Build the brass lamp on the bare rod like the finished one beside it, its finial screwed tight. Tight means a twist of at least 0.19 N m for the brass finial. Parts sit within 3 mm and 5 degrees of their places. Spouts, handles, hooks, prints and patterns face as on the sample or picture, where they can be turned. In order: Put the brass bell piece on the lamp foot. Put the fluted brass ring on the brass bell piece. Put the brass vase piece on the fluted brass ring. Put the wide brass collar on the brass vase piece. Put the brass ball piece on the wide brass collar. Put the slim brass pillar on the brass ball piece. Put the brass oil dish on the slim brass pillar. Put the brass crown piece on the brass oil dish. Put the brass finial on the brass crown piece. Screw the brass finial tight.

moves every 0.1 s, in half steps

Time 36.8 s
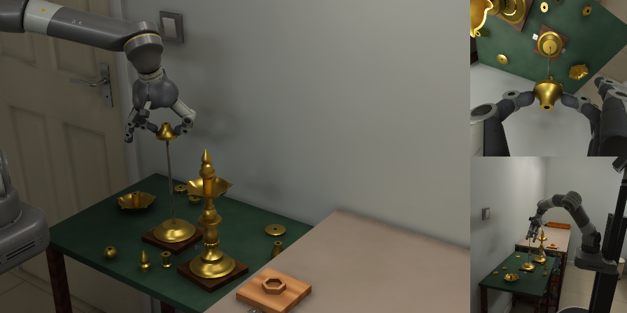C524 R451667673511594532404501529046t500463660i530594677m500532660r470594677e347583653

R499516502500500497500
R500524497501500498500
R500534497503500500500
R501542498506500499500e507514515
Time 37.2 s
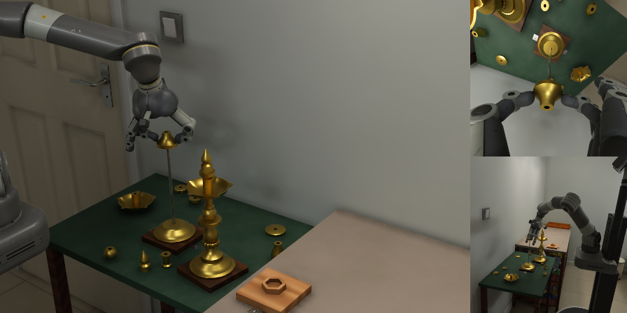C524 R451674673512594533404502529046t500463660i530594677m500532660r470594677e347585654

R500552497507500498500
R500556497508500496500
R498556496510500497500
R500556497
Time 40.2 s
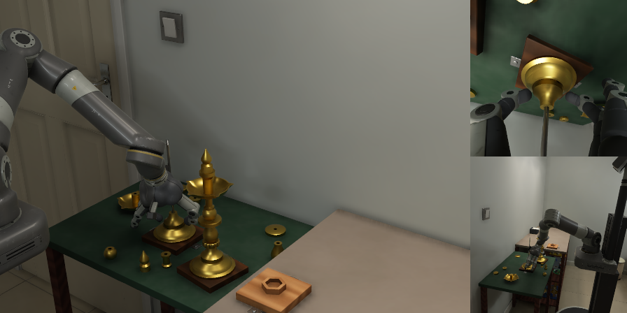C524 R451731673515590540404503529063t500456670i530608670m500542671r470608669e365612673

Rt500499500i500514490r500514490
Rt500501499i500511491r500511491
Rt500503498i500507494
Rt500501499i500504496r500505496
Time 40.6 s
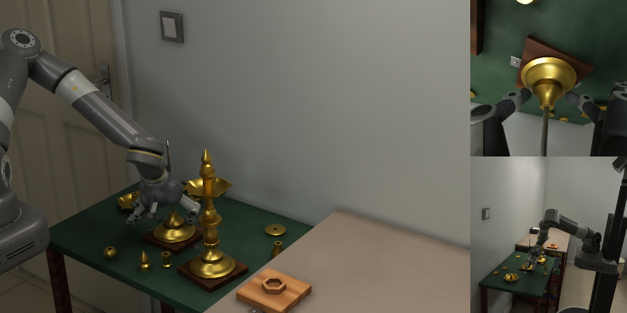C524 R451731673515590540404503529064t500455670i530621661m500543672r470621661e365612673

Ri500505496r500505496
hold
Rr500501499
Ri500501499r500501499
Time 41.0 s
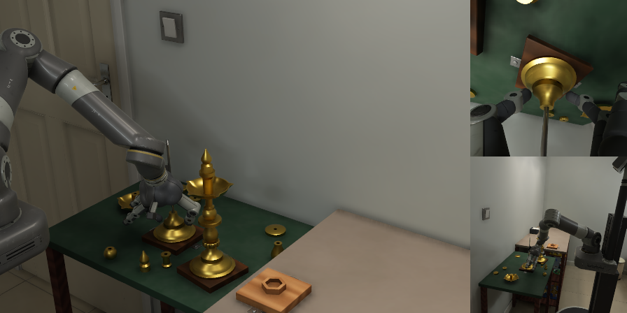C524 R451731673515590540404503529064t500456670i530625657m500543672r470623658e365612673

R500498497t500502498m500495494
R497494490t500505492m500495493
R490486480m500495492e492492497
R474472468t500503494m500496493e480480490
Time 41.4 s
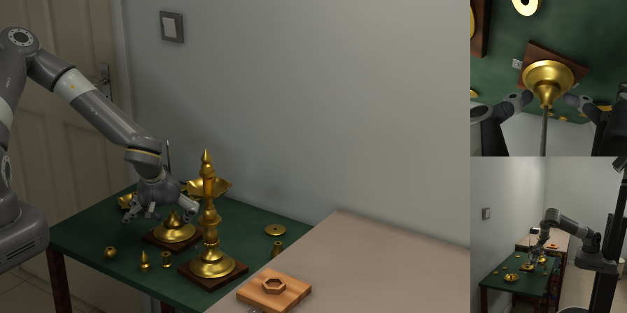C524 R450729670515590540404503529052t500461663i530625657m500536664r470623658e364611672

R458462462t500501496m500496495e466464482
R434456475499502502500t500501497e437454474
R416456496t500501497e411452465
R416466530500504503500t500502500e398462463
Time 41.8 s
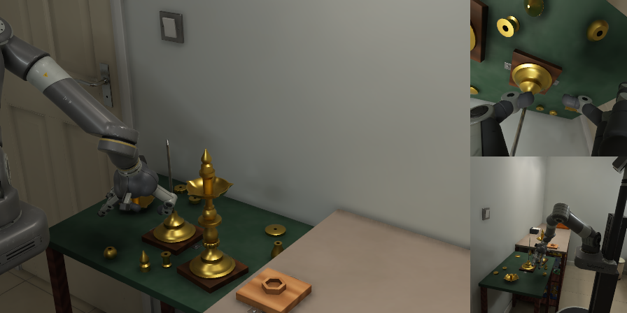C524 R434719667515591540405502530047t500463658i530625657m500533660r470623658e351601667

R426480560500506503500t500501503i500497502m500495498r500500499e403476464
R449496584500506503500t500500502i500499500m500500501r500501498e426492476
R473506599500506503500t500501499i500501499m500501501r500503497e455506490
R493514604500506503500r500503497e481518506
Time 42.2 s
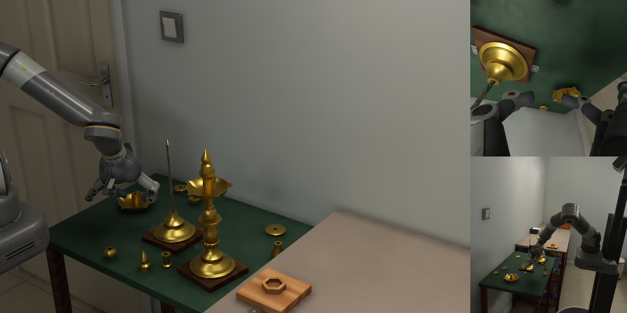C524 R425719686515591539406500535046t500464659i530624657m500533660r470620661e334599662

R508518605500504503500m500501500r500503497e500526517
R519520603500504503500r500503497e517532525
R531520600502504501500r500503497e529536528
R539520595502504501500r500503497e536538531
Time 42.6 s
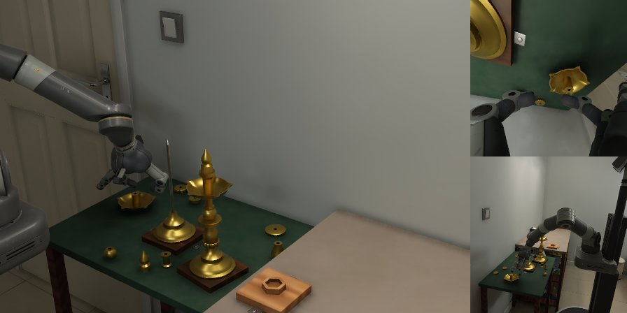C524 R430724709515591539408499538045t500464658i530625656m500533660r470618663e337606666

R543522593502504501500e544542532
R549524593502504501500r500507494e549546531
R554522589502504501500e555550530
R556522583r500508493e559550528
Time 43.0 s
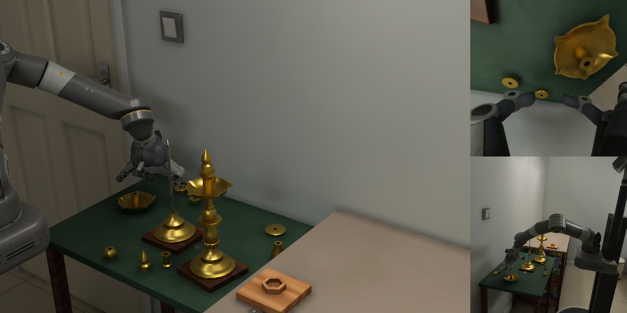C524 R440729729515591538409497541045t500464658i530625656m500533660r470623659e347616673

R556522576502502501500r500503497e560548524
R546522559
R535520540503502500500
R521514523
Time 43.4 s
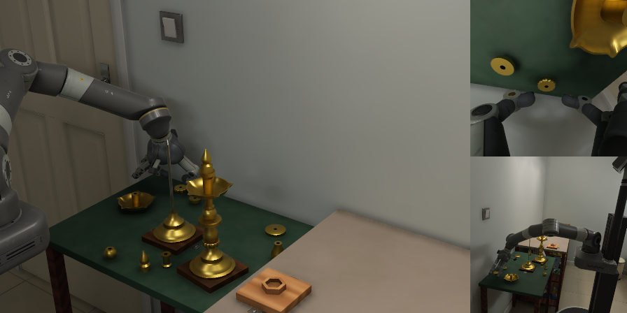C524 R449734741515591538410497543045t500464658i530625656m500533660r470624657e358626677

R512508511
R506504502
R502502501
hold
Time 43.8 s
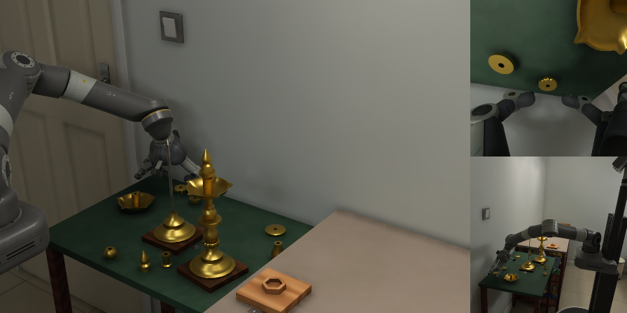C524 R450735742515591539410497543045t500464658i530625656m500533660r470625657e360627678

R500500500
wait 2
R502506501
R503514502
R504526505
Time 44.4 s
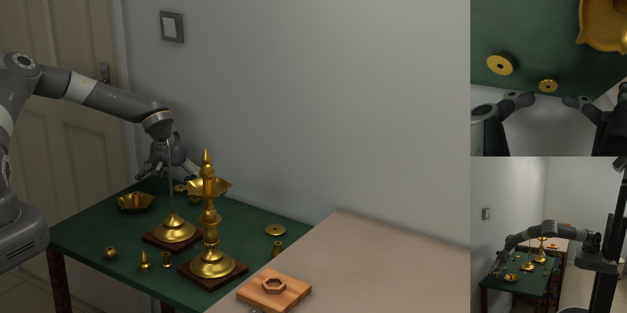C524 R451736742515591539410497543045t500464658i530625656m500533660r470625657e361628678

R502534507500498500500
R502530504
R503518502t500502500m500496500
R500510500t500503500m500495500
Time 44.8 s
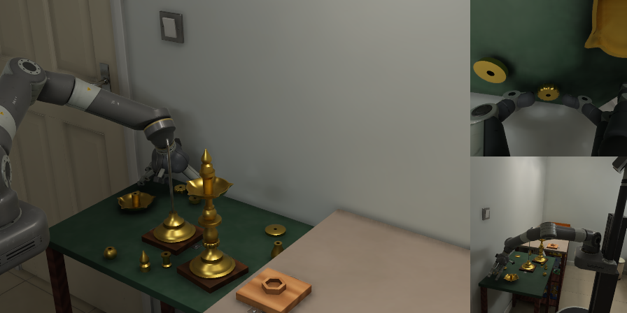C524 R451742743515591539409497542045t500465658i530625656m500533660r470625657e363632679

R500508500m500495500
Rt500506500m500495500
R500502500t500506500m500495500
Rm500495500
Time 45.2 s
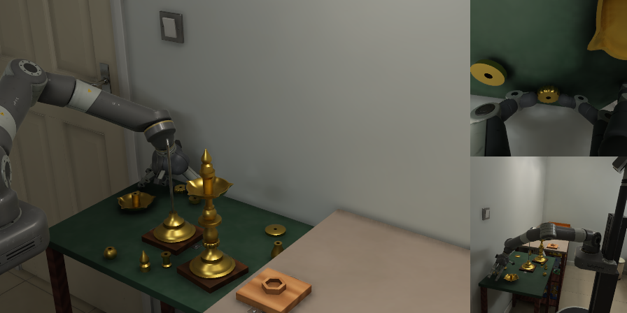C524 R451743743515591539409497542034t500469658i530625656m500527660r470625657e363633679

Rt500499499m500499499
Rt500503498i500497503m500492497r500497503
Rt500507496i500493506m500486493r500493506
Rt500511495i500493506m500482491r500493506
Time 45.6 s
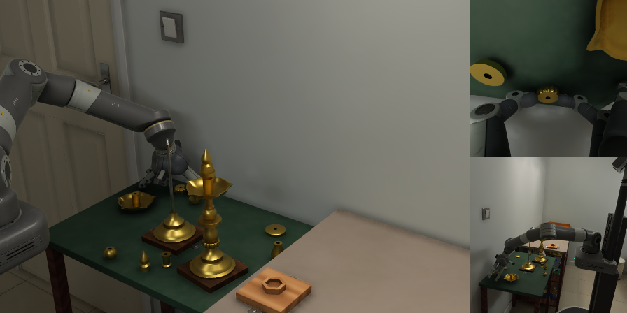C524 R451743743515591539409497542033t500469658i530621660m500526660r470620661e363633679

Ri500492506r500492506
Rt500512495i500492506m500481491r500492506
Ri500492506r500492506
Ri500492506r500492505
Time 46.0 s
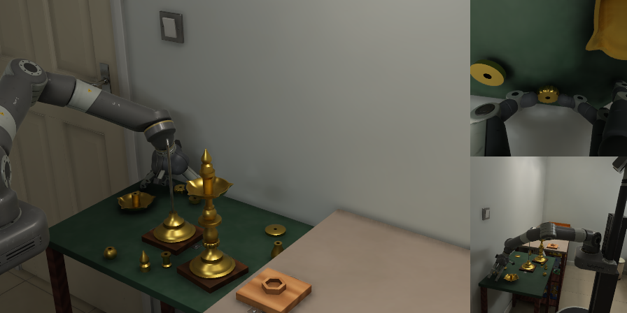C524 R451743743514591539409496542033t500469659i530617663m500526660r470611668e363633679

Ri500492506r500492505
Rr500492505
R501500498i500492506r500492505
R503498500
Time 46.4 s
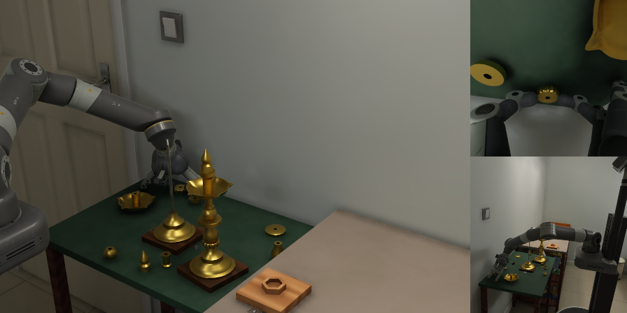C524 R451743743514591539409496542033t500469659i530615665m500526660r470602674e363633679

R502498501
R500496500i500492505
R501486498
R501474496i500492505e487488498
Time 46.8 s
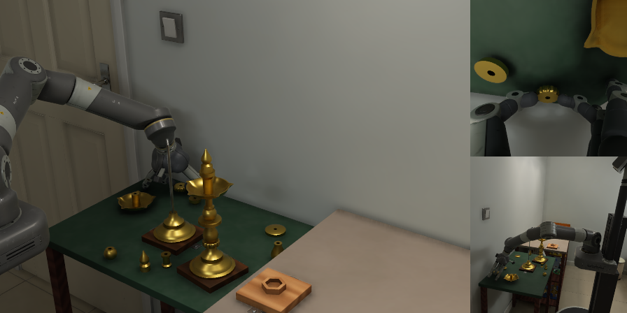C524 R451741743514591539409496542033t500469659i530608669m500526660r470600675e363632679

R499454484498502499500i500492505e479474495
R496434472500504500500i500492505e474454488
R498416462500504500500
R500406453500504500500
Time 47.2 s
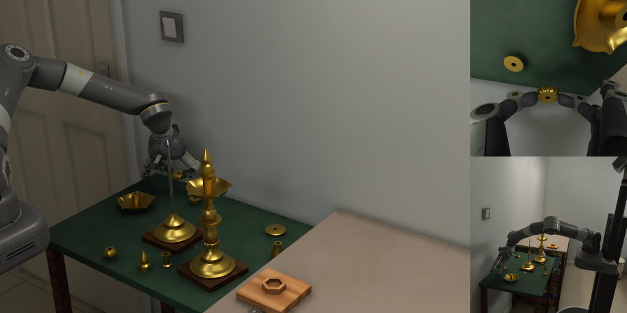C524 R451725736515591539410496544033t500469659i530600675m500526660r470599675e358622676

R502404450500506500500
R503404448498506499500
R503406448497506500500e477440471
R504408446499506502500e480444470
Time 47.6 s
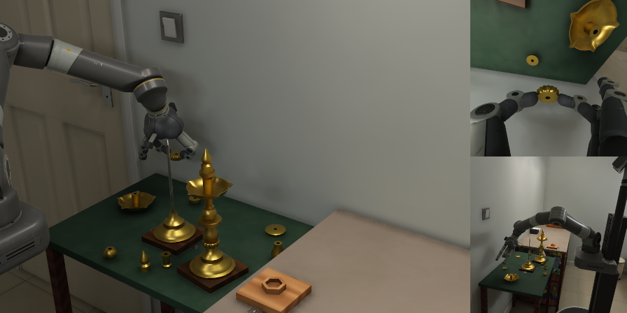C524 R451705725517591538412497548033t500469659i530600675m500526660r470599675e353607670

R504408444499506502500e482442467
R505410439500506500500e483442463
R504412436500506500500e484446461
R504416434497506500500
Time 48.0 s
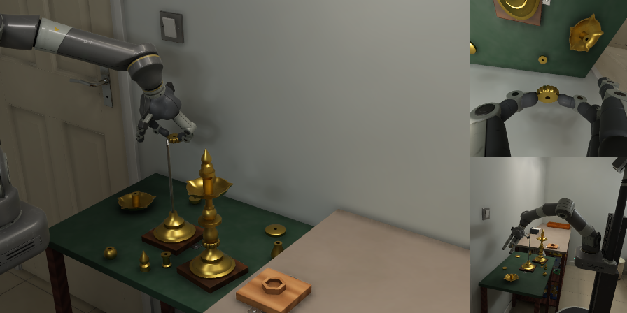C524 R452685711519591537415496552033t500469659i530600675m500526660r470599675e349594662

R503418431497506500500
R503422425499508502500
R502430420500508500500
R501438414500508500500
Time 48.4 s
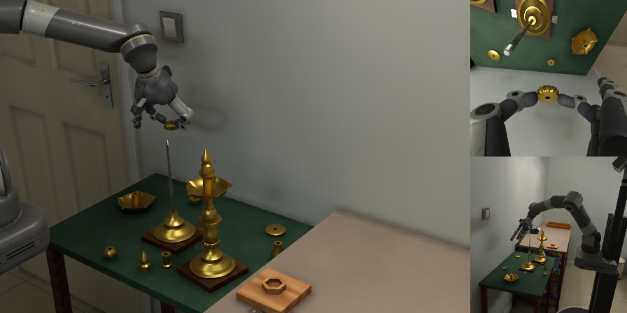C524 R452669694521591536418496557033t500469659i530600675m500526660r470599675e345583652

R498448412497508500500
R496462410497508500500e478480469
R495478425500508500500e483488480
R495492442
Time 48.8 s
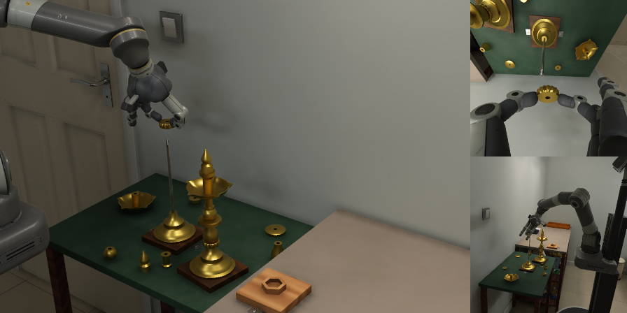C524 R451662677523591535421496561033t500469659i530600675m500526660r470599675e340578644

R497500463497502500500
R499504482497502500500
R499504494
R500500497
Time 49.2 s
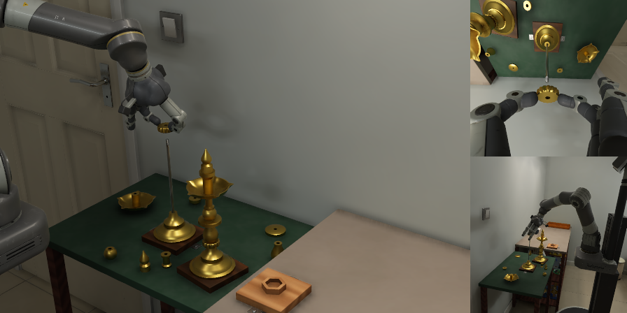C524 R451663673523591534422497562033t500469659i530600675m500526660r470599675e339577643

hold
hold
R500500500
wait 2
R500506500
R500514500498500499500
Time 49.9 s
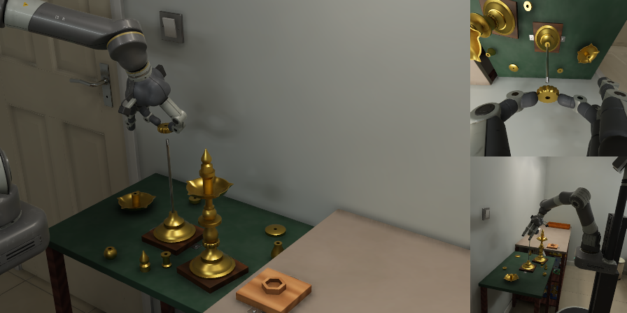C524 R451663673523591534422497562033t500469659i530600675m500526660r470599675e339577644

R500522500498500496500
R500526500
R500522500
R501518498
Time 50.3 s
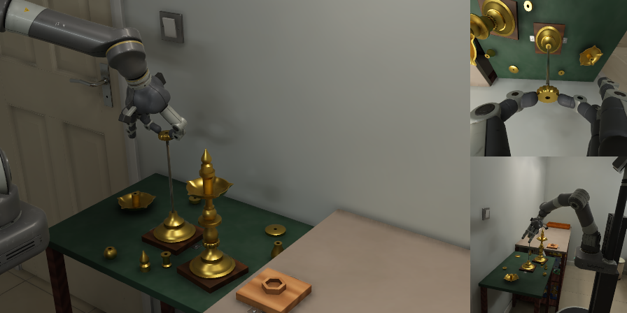C524 R451668673525591533422499562033t500469659i530600675m500526660r470599675e339579646

R501524498
R500532500
R500542500
R498552499
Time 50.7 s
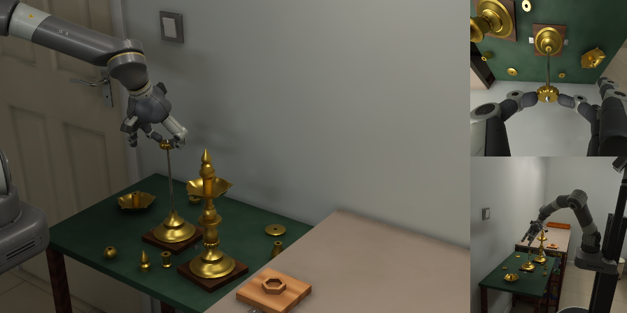C524 R451676673525591533422499562033t500469659i530600675m500526660r470599675e341580648

R498556499
R500558500501500498500
R501558498e515520523
R500556500e516524526
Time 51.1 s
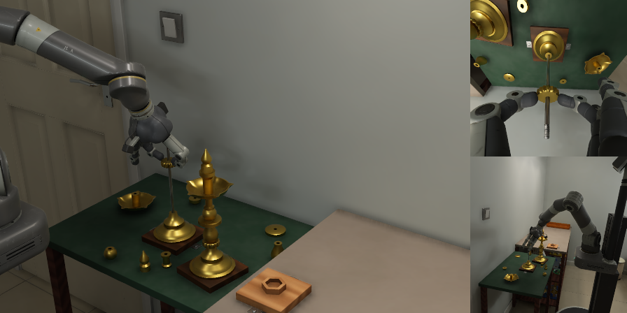C524 R451689673525591534422499562033t500469659i530600675m500526660r470599675e345584652

R498558499
R500556497
R500556500
R499556502
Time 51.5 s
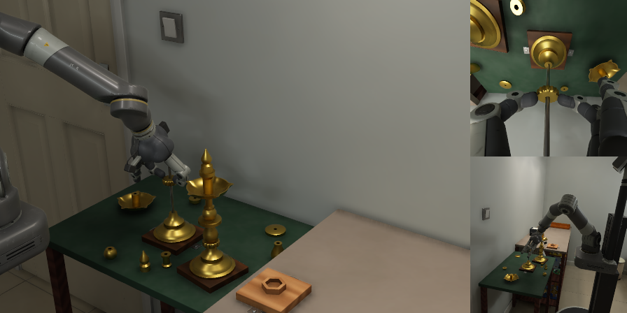C524 R451702673525591534422499562033t500469659i530600675m500526660r470599675e349589658

R498558499e519534529
R500558497e519536529
R500556500e520534527
R500550500e518532523
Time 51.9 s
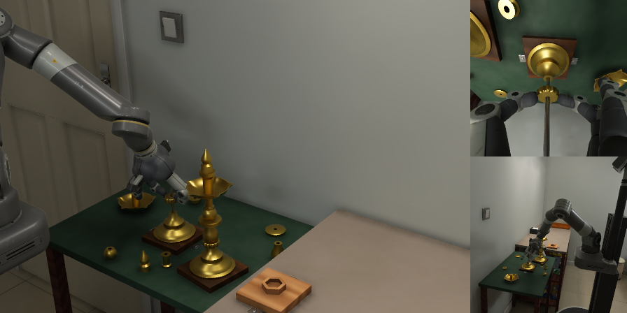C524 R451715673525591534422499562033t500469659i530600675m500526660r470599675e354596664

R498540499t500512494i500501499m500482492
R498528499
R500516500
R500510500i500498501
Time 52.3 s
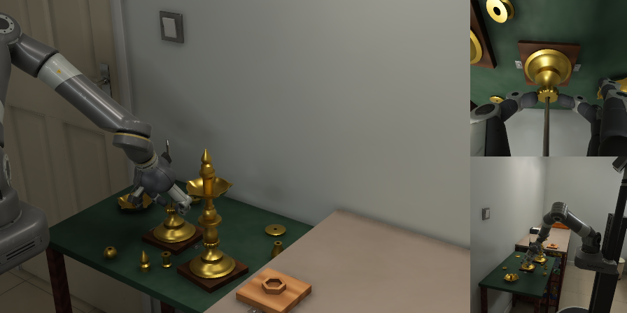C524 R451722673525591534422499562033t500469659i530600674m500526661r470599675e356601667

hold
hold
Rt500511495m500485493
Rt500505503i500503498m500491502r500504497
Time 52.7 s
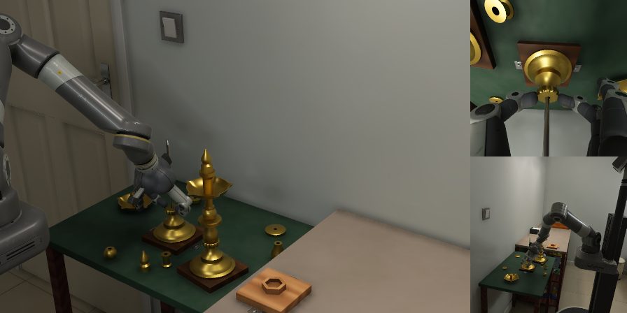C524 R451723673525591534422499562033t500469659i530598675m500526661r470599675e356601667

Rt500486516i500513492m500515517r500512493
Rt500454520i500520487m500547520r500515490
Rt500446514i500520486m500562512r500516489
Rt500453502i500515489m500544501r500512491
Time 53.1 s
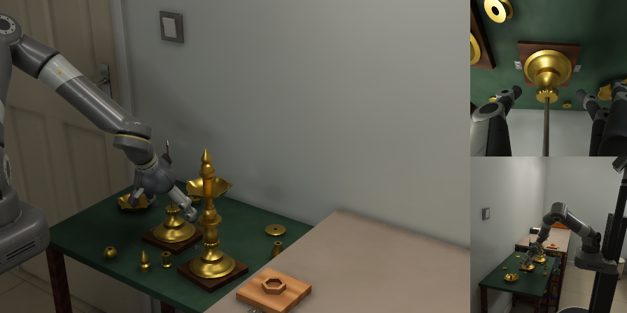C524 R451723673525591534422499562126t500426680i530618662m500576681r470616664e356601667

Rt500475497i500509493r500511491
Rt500487497m500509498
hold
Rt500502499m500496499
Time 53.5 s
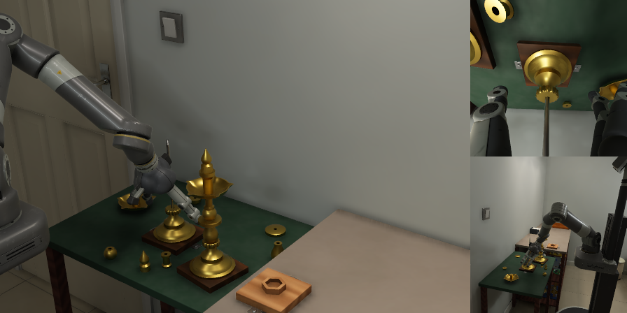C524 R451723673525591534422499562152t500408676i530625657m500590678r470624657e356601667

R496494492t500511499m500488500
R489484487m500488500
R485460484500502500500t500510499m500489500
R485438484500504500500t500508500m500489500e465456467
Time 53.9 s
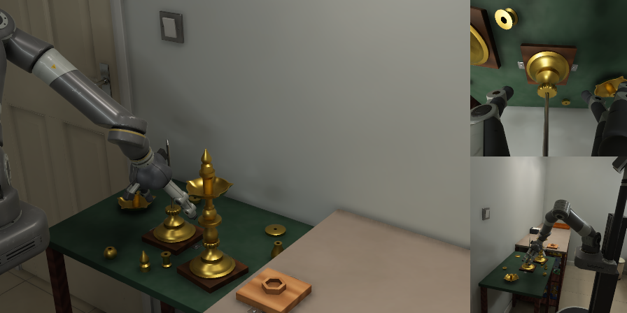C524 R449716670526591534422499563130t500421676i530625657m500574678r470625657e354597664

R493418492500508500500t500508500m500489500e458452459
R505406506500512500500t500507500m500489500e456452455
R517402517500516500500t500507500m500489500e459462461
R527402524500520500500t500507500m500489500e465476470
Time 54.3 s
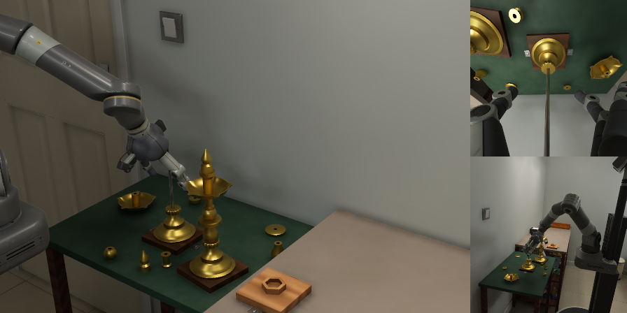C524 R450696672529590531429499570108t500429676i530625657m500560678r470625657e344587655

R537406527498524499500t500508500m500488500e475490484
R544410527498526499500t500509500m500488500e482502497
R550416526501530498500t500509500m500488500e494512508
R554424524501534498500t500510500m500488500
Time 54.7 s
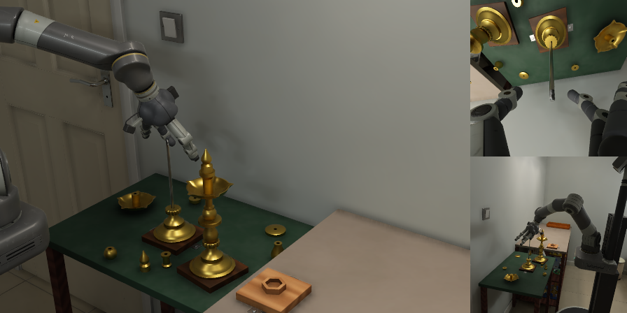C524 R460676677536590524446499584084t500438676i530625657m500546678r470625657e341586654

R556436518500536497500t500510500m500488500
R558450512500536497500t500510500m500488500
R558464505501536498500t500509500m500488500
R557476500501534498500t500511500m500494500
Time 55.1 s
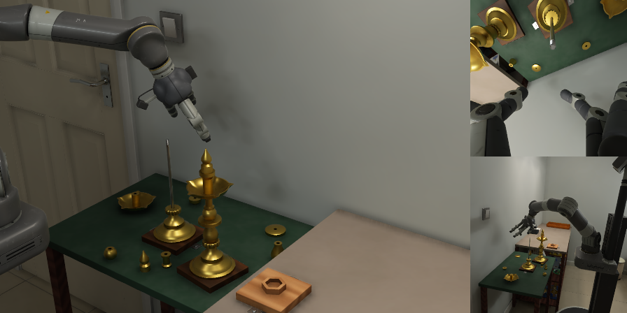C524 R473666679542590513471500596059t500449676i530625657m500532678r470625657e346592659

R558488495501534498500t500511500m500495500
R559498491501536498500t500512500
R559510484501536498500t500512500
R559522476501534498500t500512500
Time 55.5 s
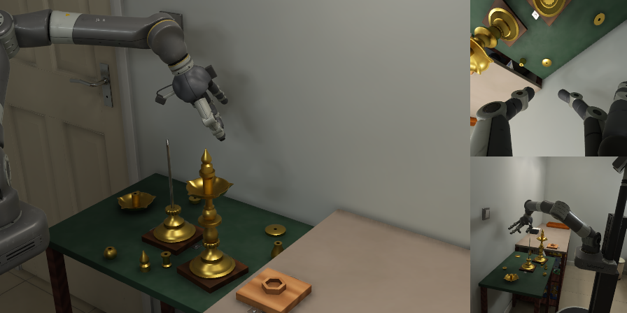C524 R486667676545590501498499600043t500462677i530625657m500529678r470625657e356599666

R561536468500534497500t500508498i500499501m500489497r500498502
R561550460500534497500t500504499i500500499m500500499r500500501
R558564458501532498500t500503499m500502500
R554570453502528497500
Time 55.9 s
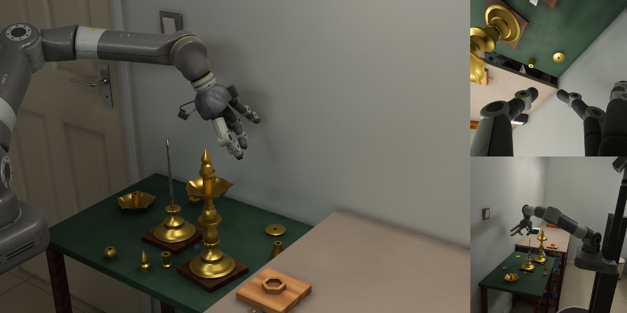C524 R500679667544589490524499597035t500468675i530621660m500527677r470624658e369608671

R548576451501524496500t500501500i500503497r500501499
R543578455501520498500i500503497
R539580454501516498500i500503497
R535584451501514498500
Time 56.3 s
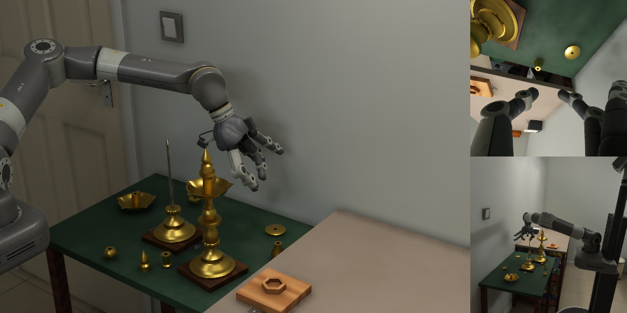C524 R509697656543589484539498592036t500469675i530619662m500528678r470623658e381619674

R531586454500510500500i500503497
R530586455498508499500i500506494
R525582459500508497500e535552503
R519576464i500507494e532546501
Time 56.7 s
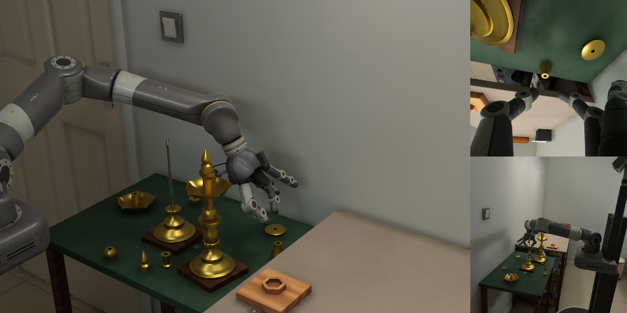C524 R515715646542588480545499589036t500469675i530619662m500528678r470623658e390630674

R514558473500502500500e527530497
R510540483i500503497e520520497
R506526492i500503497e507516500
R502512497i500503497
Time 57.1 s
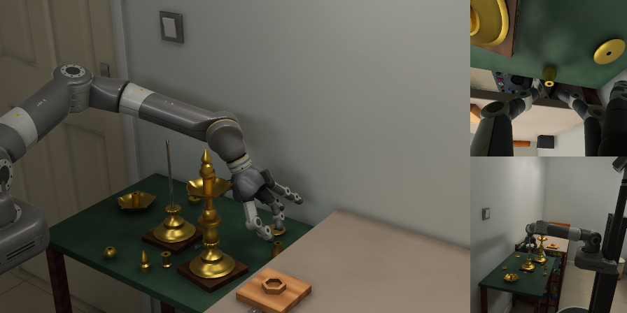C524 R518724643542588480545499589036t500469675i530621661m500528678r470623658e395636674

R500504500
R500502500
Ri500504496
Ri500504496
hold
Ri500503497
hold
R501506498
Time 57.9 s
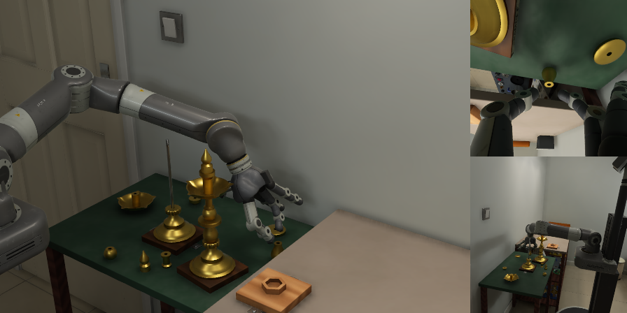C524 R518724643542588480545499589036t500469675i530621660m500528678r470623658e395636674

R506514499
R508526499501500498500
R510534497i500503497
R507528498
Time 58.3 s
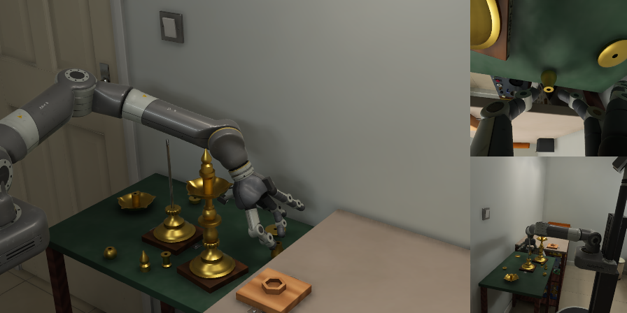C524 R519730643543588480546498589036t500469675i530621660m500528678r470623658e397639673

R504520498t500503500m500497500
R503512500t500504500i500504496m500496500
R500508500m500496500
R500504500t500504500m500496500
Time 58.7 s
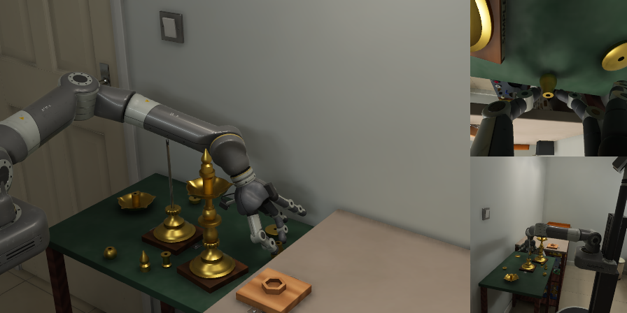C524 R520733642543588480545498589030t500472675i530620661m500525678r470623658e398641673

Rt500504500m500496500
Rt500504500m500496500
Rt500504500m500496500
Rt500504500m500496500
